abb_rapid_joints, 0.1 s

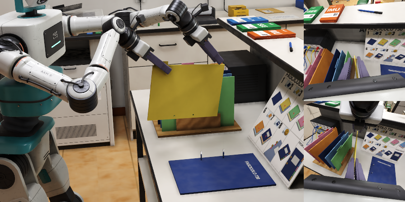R joints 69 20 -56 112 -135 87 44, 541 28 305, 62 41 -67, 52 -85 -4, 4. L joints 92 3 -73 49 -139 94 69, 719 137 314, 54 35 -77, 51 -86 -3, 24. Torso joints 380. Base. Camera 745 -1694 786, -14 93 -33, 99 14 -4
T_ROB_R: MoveAbsJ [68.6,20.0,-55.7,112.3,-135.2,86.5,43.9], vmax, fine, tool0;
T_ROB_R: g_MoveTo 3.7;
T_ROB_L: MoveAbsJ [92.1,3.3,-73.1,49.3,-138.8,93.5,69.0], vmax, fine, tool0;
T_ROB_L: g_MoveTo 23.6;
Set_torso [379.7];
Set_base [0.0,0.0,0.0];

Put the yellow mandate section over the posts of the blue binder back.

T_ROB_R: MoveAbsJ [68.4,20.2,-55.7,112.4,-135.4,86.2,43.9], vmax, fine, tool0;
T_ROB_R: g_MoveTo 0.2;
T_ROB_L: MoveAbsJ [93.5,9.5,-72.4,60.5,-138.2,96.6,68.6], vmax, fine, tool0;
Set_base [-0.1,0.0,0.0];
